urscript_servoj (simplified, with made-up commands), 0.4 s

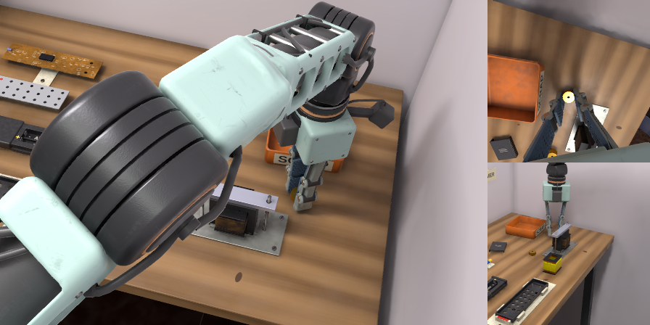R joints 33 53 26 69 -23 64 -136, 617 -198 27, -1 0 -100, -76 -65 1, 22. Torso joints 267. Camera 117 -292 727, 57 21 -79, 41 -91 6
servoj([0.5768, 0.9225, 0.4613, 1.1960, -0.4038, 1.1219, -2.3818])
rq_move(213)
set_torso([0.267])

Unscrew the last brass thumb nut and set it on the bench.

servoj([0.5770, 0.9240, 0.4596, 1.2024, -0.4053, 1.1116, -2.3799])
rq_move(222)
